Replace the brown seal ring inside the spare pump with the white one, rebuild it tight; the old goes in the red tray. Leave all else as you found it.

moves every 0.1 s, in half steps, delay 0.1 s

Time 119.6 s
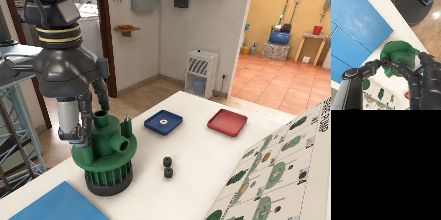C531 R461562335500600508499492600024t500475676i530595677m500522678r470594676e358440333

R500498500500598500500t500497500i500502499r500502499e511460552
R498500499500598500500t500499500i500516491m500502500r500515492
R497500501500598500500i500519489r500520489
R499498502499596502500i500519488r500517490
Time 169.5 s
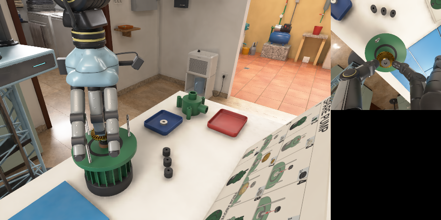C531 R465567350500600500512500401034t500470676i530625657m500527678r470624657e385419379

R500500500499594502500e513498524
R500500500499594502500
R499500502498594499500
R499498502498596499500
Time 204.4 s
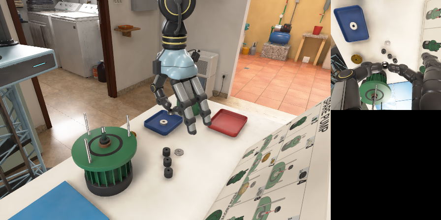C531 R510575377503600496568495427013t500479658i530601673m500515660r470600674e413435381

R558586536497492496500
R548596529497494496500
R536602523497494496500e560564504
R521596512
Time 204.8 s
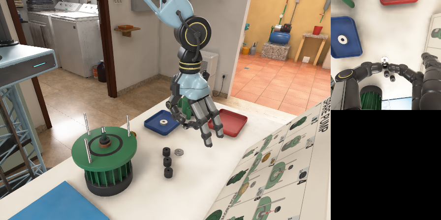C531 R522593385504600495572493431013t500479658i530601673m500515660r470600674e429448383

R511584505
R502560501
R498540499
R497524496
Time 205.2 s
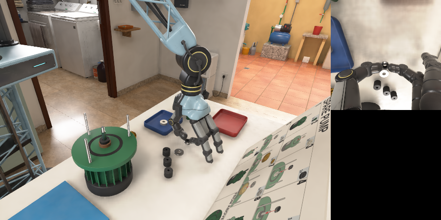C531 R524609386505600494573492432013t500479658i530601673m500515660r470600674e438459383

R498516499
R500508500501500498500
hold
hold
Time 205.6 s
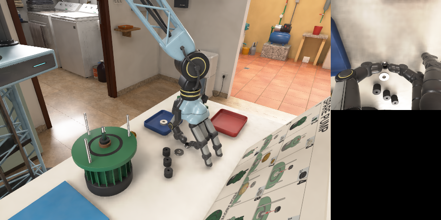C531 R524612386506600495573492432013t500479658i530601673m500515660r470600674e439461383

hold
Rt500502499m500495497
Rt500501500m500498499
R500500500500498500500t500499500m500501500
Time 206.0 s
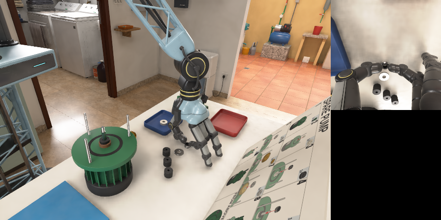C531 R524612386506600495573492432013t500479658i530601673m500515660r470600674e439461383

hold
Rt500498500m500502500
R500498500t500497500i500508496m500505500r500508495
R500490500t500494500i500515490m500508500r500516490
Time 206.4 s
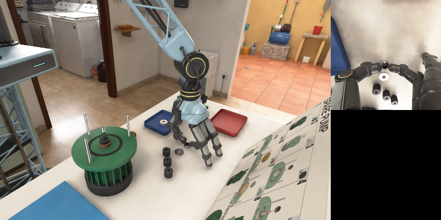C531 R524612386506600495573492432016t500478658i530601673m500517660r470601674e439461383

R498476499500502500500i500516489r500516490
R496456498t500497500i500514490r500514490
R491436496500502500500i500510492r500510492
R480414486500504500500i500506495r500507494
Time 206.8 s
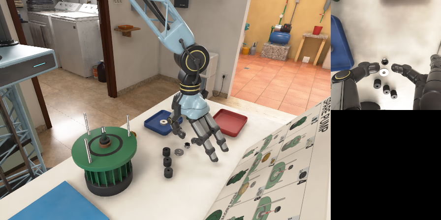C531 R524606386506600495572492432027t500473658i530620661m500524660r470618662e437458383

R463398476501506503500i500502498e438434487
R444396465503506504500i500505496r500502498e425428481
R430402456503508504500e418428482
R419410451503512504500r500501499e414432486
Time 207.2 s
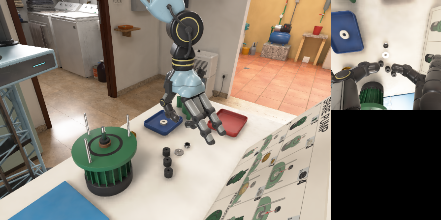C531 R515585380506600495570492429028t500473658i530622659m500524660r470624658e424444382

R414418447503512504500i500501499
R408428442505512504500
R403436439504514506500
R399444437504514506500
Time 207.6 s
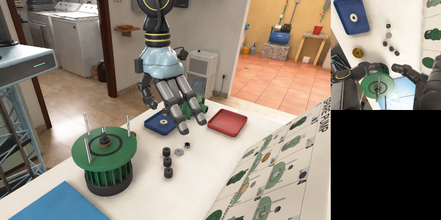C531 R497569369504600496563495423028t500473658i530624657m500524660r470624657e405430380

R396452438505514504500
R399466437505514504500
R404480440505514504500
R424500454505510504500
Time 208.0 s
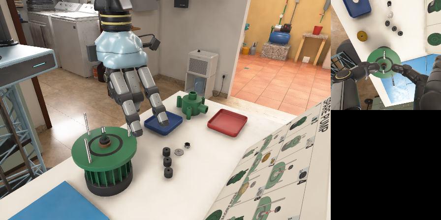C531 R476560356502600499555498417028t500473658i530624657m500524660r470624657e388420381

R446514468503508504500e478496485
R471520482
R489516490
R496510498
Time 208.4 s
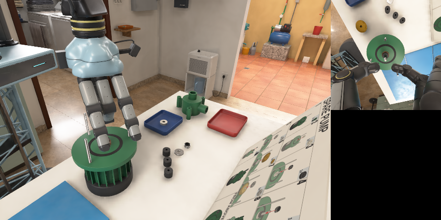C531 R466562350500600500551500414028t500473658i530624657m500524660r470624657e382418379

hold
hold
hold
R500512500
R500526500
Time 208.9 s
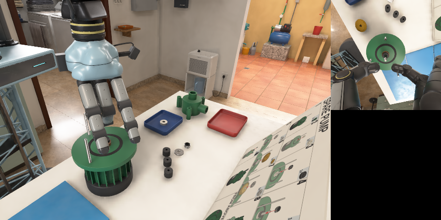C531 R465563350500600500551500414028t500473658i530624657m500524660r470624657e382419378

R500546500
R500556500
R500558500
R502550501
